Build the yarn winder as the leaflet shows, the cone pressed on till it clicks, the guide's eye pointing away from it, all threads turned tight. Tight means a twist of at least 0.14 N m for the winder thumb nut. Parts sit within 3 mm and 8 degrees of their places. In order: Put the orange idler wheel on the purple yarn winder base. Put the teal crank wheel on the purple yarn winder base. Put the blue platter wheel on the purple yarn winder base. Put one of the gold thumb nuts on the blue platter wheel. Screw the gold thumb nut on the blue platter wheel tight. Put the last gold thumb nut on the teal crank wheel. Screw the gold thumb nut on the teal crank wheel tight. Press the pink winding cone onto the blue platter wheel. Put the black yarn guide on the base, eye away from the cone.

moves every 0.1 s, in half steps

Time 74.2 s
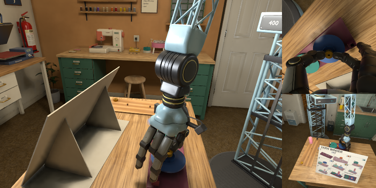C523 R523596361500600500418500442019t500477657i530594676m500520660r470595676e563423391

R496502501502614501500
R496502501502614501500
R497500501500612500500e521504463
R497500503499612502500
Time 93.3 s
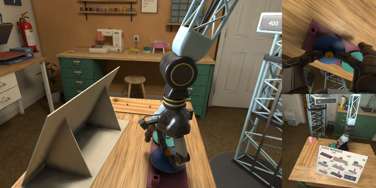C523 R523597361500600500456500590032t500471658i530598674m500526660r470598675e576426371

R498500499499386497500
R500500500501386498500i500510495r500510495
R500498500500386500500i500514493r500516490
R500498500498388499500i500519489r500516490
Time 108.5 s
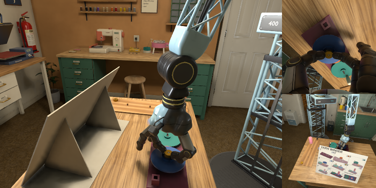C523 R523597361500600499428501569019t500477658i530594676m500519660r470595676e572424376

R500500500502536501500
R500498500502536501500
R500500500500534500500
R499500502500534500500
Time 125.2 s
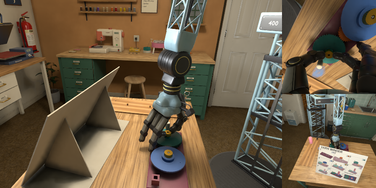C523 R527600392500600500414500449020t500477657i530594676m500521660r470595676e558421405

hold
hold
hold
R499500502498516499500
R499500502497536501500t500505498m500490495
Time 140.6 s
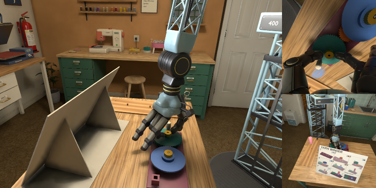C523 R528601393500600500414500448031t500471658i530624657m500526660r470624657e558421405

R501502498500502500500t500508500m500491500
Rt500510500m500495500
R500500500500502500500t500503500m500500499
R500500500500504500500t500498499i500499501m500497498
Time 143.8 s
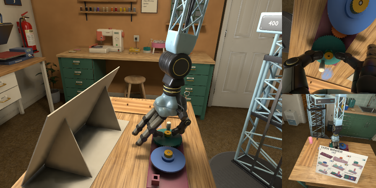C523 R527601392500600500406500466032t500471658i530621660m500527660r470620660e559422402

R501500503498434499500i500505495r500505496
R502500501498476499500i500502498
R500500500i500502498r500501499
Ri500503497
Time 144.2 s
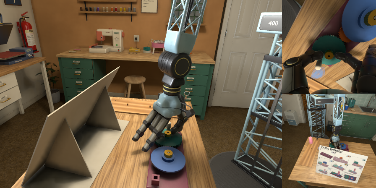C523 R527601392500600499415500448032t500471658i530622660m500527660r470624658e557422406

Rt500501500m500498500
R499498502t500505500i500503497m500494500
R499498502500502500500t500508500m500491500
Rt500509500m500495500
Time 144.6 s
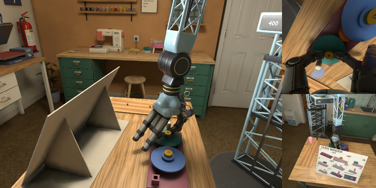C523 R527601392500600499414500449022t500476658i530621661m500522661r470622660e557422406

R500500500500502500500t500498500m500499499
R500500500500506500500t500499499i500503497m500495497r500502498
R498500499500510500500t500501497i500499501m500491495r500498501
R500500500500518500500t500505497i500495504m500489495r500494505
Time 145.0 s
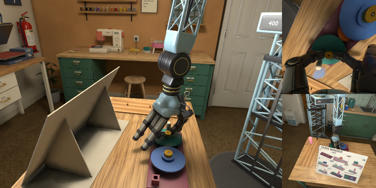C523 R527601392500600499412500453021t500475657i530619662m500520659r470618663e558422405

R502500501500532500500i500493506r500493506
R502498501502564501500t500506498i500492506m500490496r500494504
R502498501502596501500i500493505r500495503
R500498500500612500500r500495503
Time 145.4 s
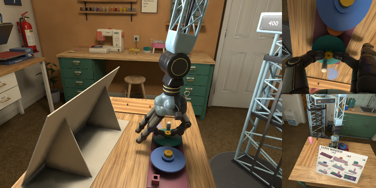C523 R527601392500600500400500504020t500476657i530608670m500520660r470610669e559422401

R499500502500614500500i500499501r500493504
R500500500500614500500r500492505
R500500500502614501500
R500500500502614501500r500495503
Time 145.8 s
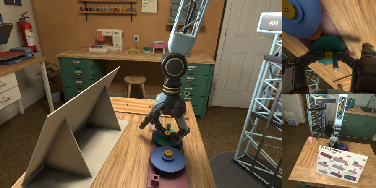C523 R528601392500600500437500577020t500476657i530608670m500519660r470602673e562423393

R500498500501606503500
R500498500499568502500
hold
R498500499500502500500
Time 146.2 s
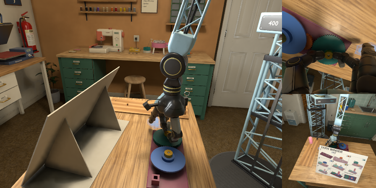C523 R528601392500600500473500596020t500476657i530608670m500519660r470600675e565423388

hold
hold
Rt500504498m500492497
R500500500500494500500t500501499m500497499
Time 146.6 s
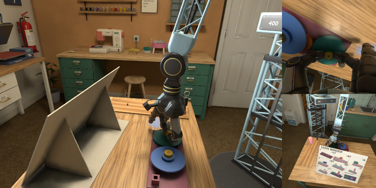C523 R528601392500600500472500596020t500476657i530608670m500520660r470600675e565423387

R500500500500480500500t500499500m500501500
R498500499500462500500
R498500499500430500500t500499500
R500500500501402498500t500499500m500501500
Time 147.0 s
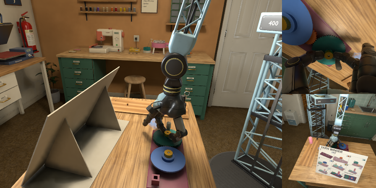C523 R527601392499600500439499579024t500474657i530608670m500521660r470600675e564423391

R499500502501388498500t500497500m500503500
R500500500498386499500t500495500i500505496m500506499r500508495
R500500500498386499500t500495500i500509494r500514491
R501500503500386500500t500498501i500510493m500503500r500515490
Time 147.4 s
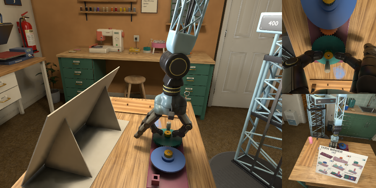C523 R527601393499600500400499507033t500470657i530614666m500527660r470609669e560422399

R502500501500386500500t500500501i500511491r500515489
R503500499501394498500t500501500i500508493r500512491
R500500500501434498500i500505496r500508493
R499500502500476500500t500501500m500499500r500504496
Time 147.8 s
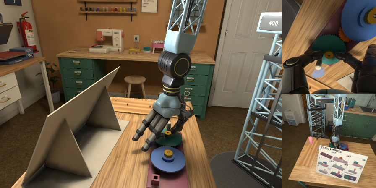C523 R527601393500600500415500448033t500471657i530621660m500527660r470623659e558422404

Ri500505496r500502498
hold
Rt500501500m500499500
R501500498t500505500m500495500
R501500498500502500500t500508500m500492500
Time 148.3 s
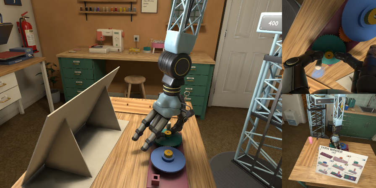C523 R527601393500600500414500448030t500472658i530623658m500525660r470625657e558422405

Rt500510500m500495500
R500500500500502500500t500499500m500499500
R500498500500506500500t500499499i500501499m500496498r500499501
R498500499500510500500t500501497i500497502m500492496r500493506
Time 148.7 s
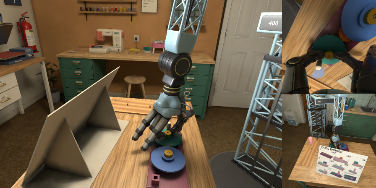C523 R527601392499600500413500450024t500475658i530623659m500522660r470624657e558422404

R500500500500518500500t500505497i500493506m500489495
R502500501500532500500i500491507r500492506
R502498501500566500500t500506498i500493505m500490496r500492506
R500498500500596500500i500494504r500492506
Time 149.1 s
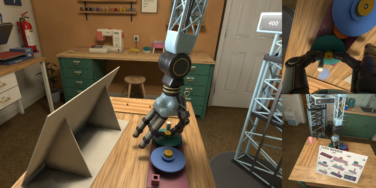C523 R527601392500600500403500475021t500476657i530612667m500520660r470615664e559422402

R500498500500612500500i500494504m500489496r500492505
R500500500500614500500t500506497i500493504r500492505
R500500500500614500500r500492505
R500500500502614501500i500495503r500492505
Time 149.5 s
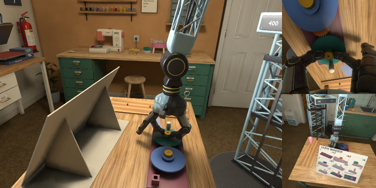C523 R527601392500600500416500554021t500476658i530604672m500520660r470606671e561422395

R500500500502614501500i500495503m500490495r500492504
R501500498501604503500
R501498498499566502500r500496502
R501498498500524500500i500499500r500496502
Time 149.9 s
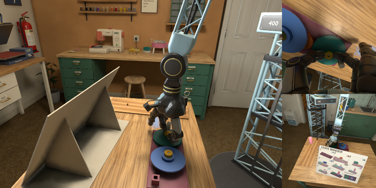C523 R528601392500600500471500596021t500476657i530600675m500520660r470598675e565423387

R500500500500502500500
hold
Ri500497501r500499500
Rt500504498i500498501m500492496
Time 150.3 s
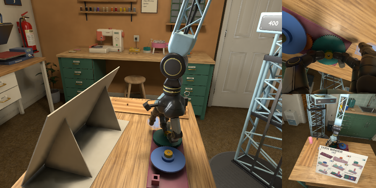C523 R528601392500600500472500596021t500476657i530598675m500520660r470594677e565423387

Rt500501499i500499500m500497499
R501498498500496500500t500499500i500502499m500500501r500501500
R500498500500482500500m500501500
R500500500500462500500t500499500
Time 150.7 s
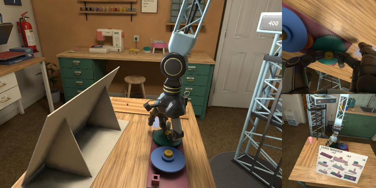C523 R528601392500600500464500593024t500475657i530599674m500522661r470595676e565423388

R500500500500430500500t500499500m500500499
R498500499500402500500t500496500m500502499
R497500501500388500500m500504499
R499500502501386498500
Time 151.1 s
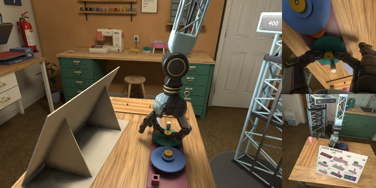C523 R527601392499600500412499547029t500472657i530599674m500525660r470595676e562422394

R502500501501386498500i500510495m500503500r500511494
R502500501498386499500i500516490r500517491
R502500501498388499500i500516489r500519489
R499500502500396500500i500513490r500515489
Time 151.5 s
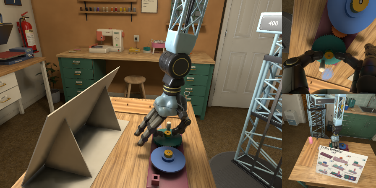C523 R527601392499600500406499467032t500471657i530615665m500527660r470614666e559422403

R500500500500434500500i500511492r500512490
R500500500501476498500r500509492
Ri500504497r500510491
hold
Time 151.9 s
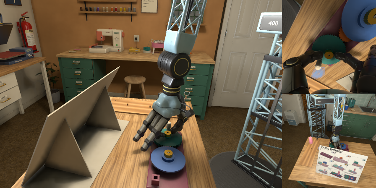C523 R527601393500600500414500449032t500471657i530624657m500527660r470621660e558422405

Rt500502501i500501499m500499501r500504496
Rt500505501m500495501r500503497
R501500498t500509500m500492500
Rt500509500m500495500
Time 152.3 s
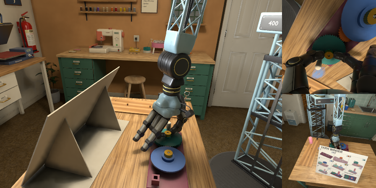C523 R527601392500600500414500449022t500476658i530623659m500522660r470620661e558422405

R503500499500502500500t500499500m500495500
R500500500499504502500t500498499i500501499m500497498
R500500500500508500500t500501498i500499501m500492496r500501499
R502500501500518500500t500505496i500495505m500490494r500497503
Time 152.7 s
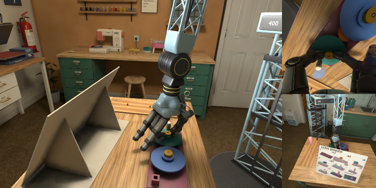C523 R527601392500600500412500453021t500475658i530621660m500520660r470619662e558422404

R502500501500532500500t500505497i500491507r500493505
R502500501500564500500t500506497i500492507m500489495r500493505
R502498501500596500500t500506498i500492506r500492505
R502498501500612500500i500492505r500492505
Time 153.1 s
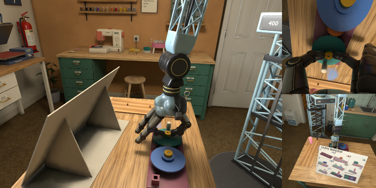C523 R527601392500600500400500504020t500477657i530611668m500520660r470610668e559422401

R502498501500616500500i500495503r500492505
R502500501502616501500t500505498r500492505
R502500501502616501500r500492504
R503500499502614501500
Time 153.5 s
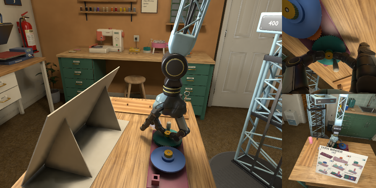C523 R528601392500600500436500577020t500477657i530602674m500520660r470600674e563423393

R503500499499606502500r500496502
R503500499499568502500r500495502
R503500499500526500500
hold
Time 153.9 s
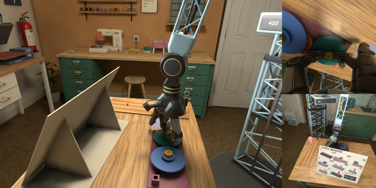C523 R528602392500600500472500596020t500477657i530602674m500520660r470595676e565424387

hold
Rt500504499i500505497m500492497
R503500499500494500500t500501499i500502499m500497499
R503500499500482500500t500499500i500499500m500500501
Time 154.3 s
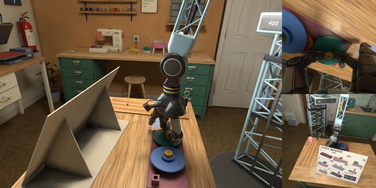C523 R528602392500600500469500595021t500477657i530604673m500521660r470594676e565424387

R502500501500464500500i500499501m500501500
R500500500500432500500t500499500
R500500500500402500500t500499500i500497502m500500499
R498498499500386500500t500496500i500504498m500503499r500506497
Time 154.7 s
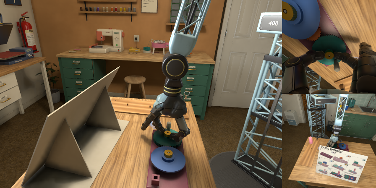C523 R528602392500600500424500565024t500475657i530602674m500523660r470595676e563423392

R498498499500384500500t500495500m500504499
R498498499498386499500t500497500m500504499r500505498
R499500502498388499500i500506496m500502500r500506497
R499500502500388500500t500499501i500508495r500514492
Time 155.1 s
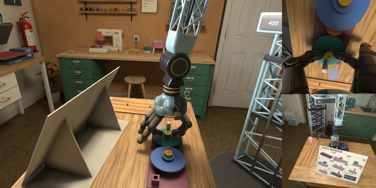C523 R527601392500600500401500487031t500472657i530605672m500527659r470603672e559422400

R500500500500394500500i500514490r500516490
R501498498500432500500i500510493r500516489
Ri500507495r500511491
Ri500506495r500508494
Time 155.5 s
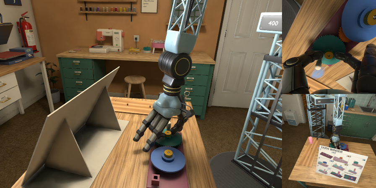C523 R527601392499600500414499448032t500471658i530617664m500527660r470621660e558422404

Ri500505495
Rt500502500i500507493m500499501r500503498
Rt500506500m500495501
R501500503t500509500m500492500
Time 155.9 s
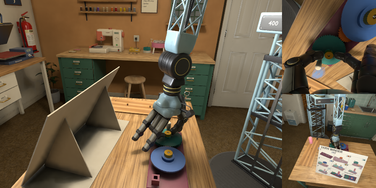C523 R527601392499600500414499449027t500474658i530619662m500524660r470624658e558422404

Rt500509500m500495500
R500500500500502500500t500498500m500499500
R500500500500504500500t500498498i500505496m500495497r500500499
R498500499500508500500t500501497i500501499m500491495r500496503
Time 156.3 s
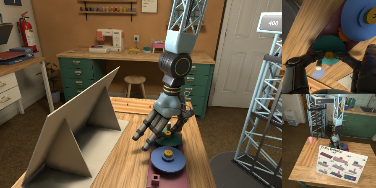C523 R527601392499600500413499451023t500475658i530620661m500522660r470621660e558422404

R500500500500518500500t500505497i500496503m500489495r500493506
R502500501500532500500i500492506r500493506
R502500501500564500500t500506498i500494505m500490496r500494504
R501500503500596500500i500497502r500495504
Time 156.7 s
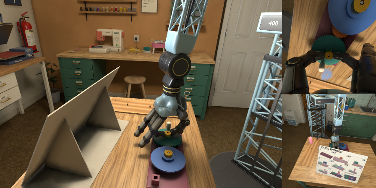C523 R527601392500600500401500483020t500476657i530610669m500520659r470611668e559422402

R502500501500612500500i500499501r500495503
R502500501500614500500r500494504
R502500501500614500500i500497502
R502500501500614500500i500498501r500496503
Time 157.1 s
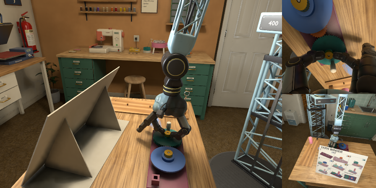C523 R528601392500600500422500562020t500477657i530608670m500520659r470606672e561422395

R502500501502614501500
R502500501502606501500i500498501r500500499
R502500501501566503500i500496502r500503498
R502500501499524502500
